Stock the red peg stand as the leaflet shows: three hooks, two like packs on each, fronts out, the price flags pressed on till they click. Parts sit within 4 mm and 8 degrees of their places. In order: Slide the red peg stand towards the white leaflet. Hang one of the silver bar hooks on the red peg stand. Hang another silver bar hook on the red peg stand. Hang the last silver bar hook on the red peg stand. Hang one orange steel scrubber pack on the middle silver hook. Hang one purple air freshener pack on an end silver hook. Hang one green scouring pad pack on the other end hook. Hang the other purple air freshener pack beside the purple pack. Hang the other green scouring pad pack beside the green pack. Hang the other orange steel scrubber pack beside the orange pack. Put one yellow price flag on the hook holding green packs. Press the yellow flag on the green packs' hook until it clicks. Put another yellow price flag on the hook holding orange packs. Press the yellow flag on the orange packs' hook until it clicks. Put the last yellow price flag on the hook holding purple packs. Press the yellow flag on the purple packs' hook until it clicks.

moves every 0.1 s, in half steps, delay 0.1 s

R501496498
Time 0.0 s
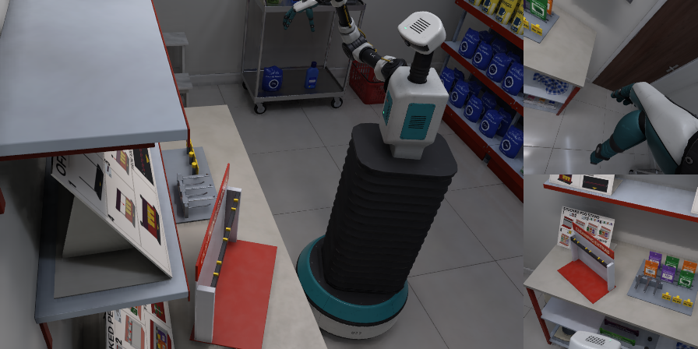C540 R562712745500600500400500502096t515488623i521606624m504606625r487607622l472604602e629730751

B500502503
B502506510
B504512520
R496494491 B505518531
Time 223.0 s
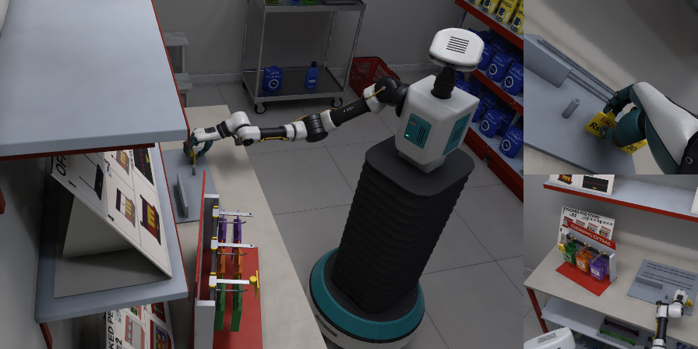C540 R461795619454588487416452476020t515528625i524564626m507564625r490540566l478539559e581774650

Rt500503499i500499499m500499499
Rt500508498i499498499m500498499r500500499
Rt501513497i499497499m500497498r500500497l501501498
Rt501514497i499495499m499495498
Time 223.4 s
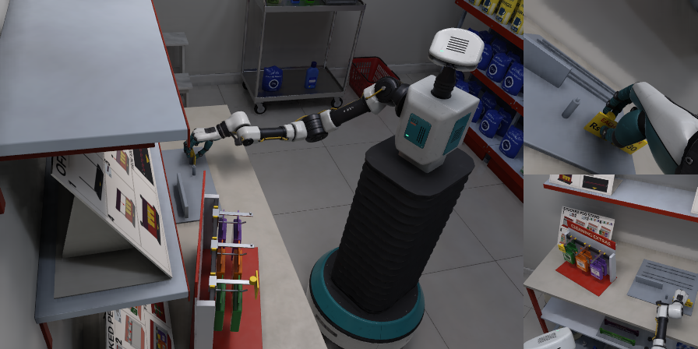C540 R461795619454588487416452476018t515529624i524563625m507563625r490540566l478539559e581774650

Rr500500497l501501497
Ri499494498r500500497
Rl500500498
R502488500r500500497l500500498
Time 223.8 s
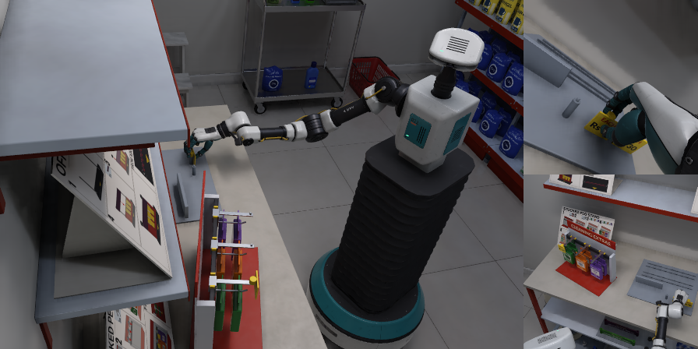C540 R461795619454588487416452476017t515531625i524562625m506562625r490540562l479540556e581774650

R502474500
R503454487500502500500r500501497l500501498
R504436468501504498500
R509424440503508497500r500501498l500501498
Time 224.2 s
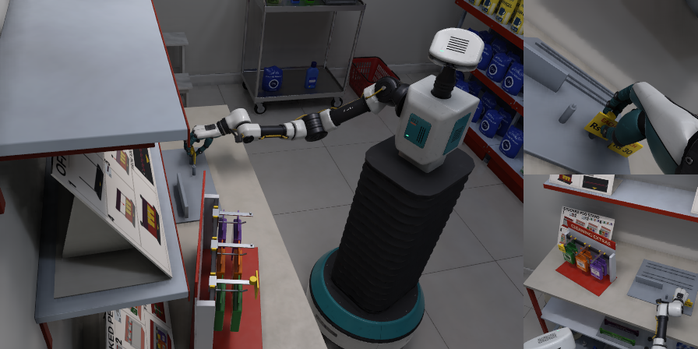C540 R462790618454588488415453477017t514530625i524562625m506562625r490541559l478541553e581774650

R512418418505510497500
R518416407505514497500m500495498r500501498l500501498
R525410411505518497500
R531404420503520497500
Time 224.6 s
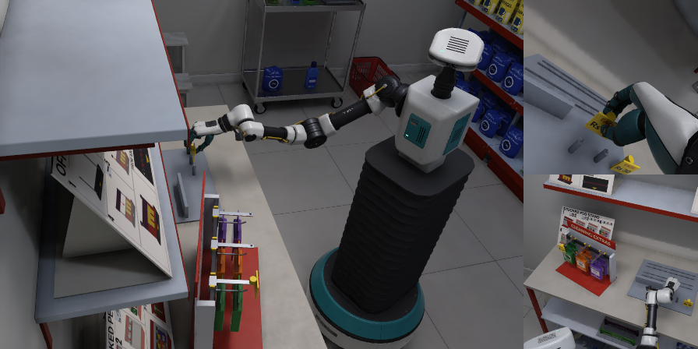C540 R464775602456590494412456482016t515531625i524562625m506561625r490542557l478542551e578771636

R536400429502520500500
R539396436502520500500
R545396441500520500500
R550394446500522500500
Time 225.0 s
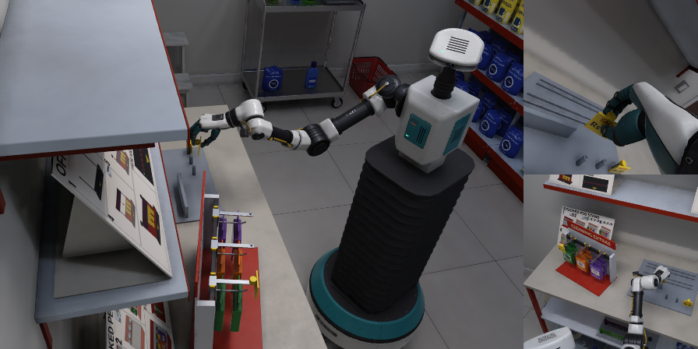C540 R471756589456590501410457494016t515531625i524562625m506561625r490542556l478542551e577766618

R554398453498522500500
R556402461498522500500
R552416470496520501500
R542432479496516501500
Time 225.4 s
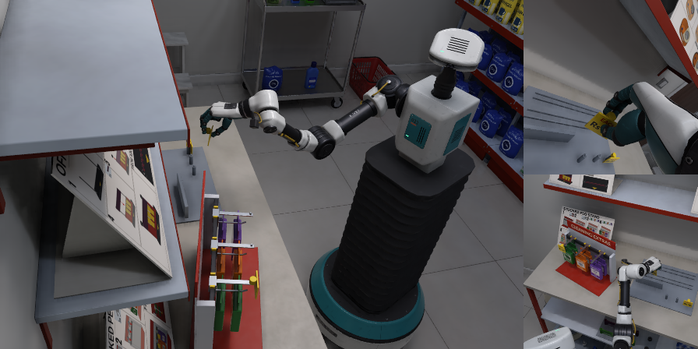C540 R481737580457590506410456508016t515531625i524562625m506561625r490542556l478542551e578757603

R531452486498510500500
R521470493500506500500
R511484495
hold
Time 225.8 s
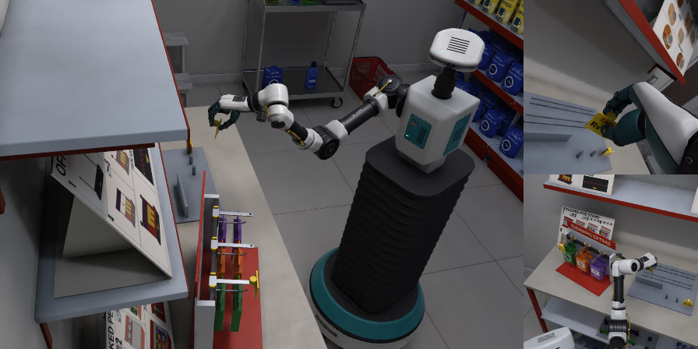C540 R486729578457590508412456515016t515531625i524562625m506561625r490542556l478542551e579752596

hold
hold
B500500503
B501501512
B502502525
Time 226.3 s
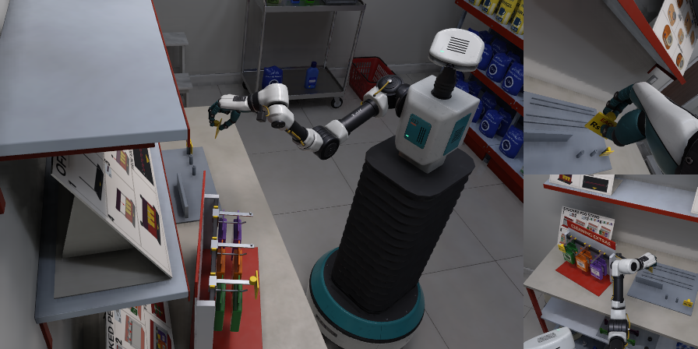C540 R486729577457590508411456515016t515531625i524562625m506561625r490542556l478542551e580752595

B503504538
R503496497500500500500 B503505550
B504506561
B504506569
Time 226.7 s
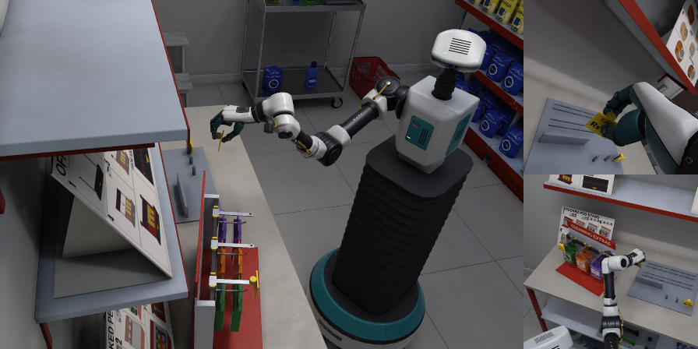C540 R490729556456590503410456506016t515531625i524562625m506561625r490542556l478542551e582752583

B505507576
Rt500513496i499494499m501496499r499501500 B505508579
B505508579
B504507577
